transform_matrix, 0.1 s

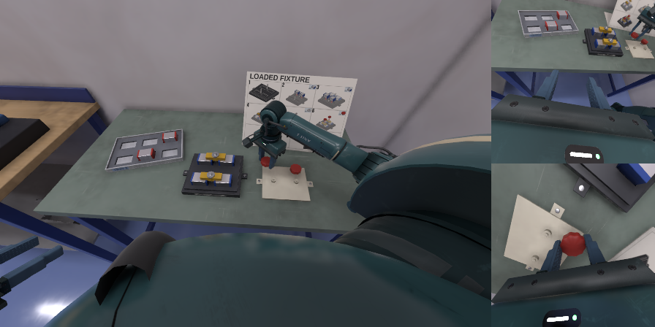R 458 -299 62, 0 0 -100, 97 26 0, 43. L 359 278 201, 61 -56 -56, -67 -74 0, 54. Base. Head -26 50. Camera 98 -34 569, 58 -28 -76, -44 -90 0
right matrix: -0.256 0.967 0.000 0.458 0.967 0.256 0.004 -0.299 0.004 0.001 -1.000 0.062; gripper: 0.043
left matrix: 0.413 -0.674 0.613 0.359 -0.374 -0.739 -0.561 0.278 0.830 0.002 -0.557 0.201; gripper: 0.054
base: 0.000 0.000 0.000
head: -0.457 0.869

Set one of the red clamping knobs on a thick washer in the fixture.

right matrix: -0.410 0.912 0.001 0.477 0.912 0.410 0.005 -0.270 0.004 0.003 -1.000 0.073; gripper: 0.030
left matrix: 0.413 -0.674 0.612 0.359 -0.374 -0.739 -0.561 0.278 0.830 0.003 -0.557 0.201
head: -0.456 0.869
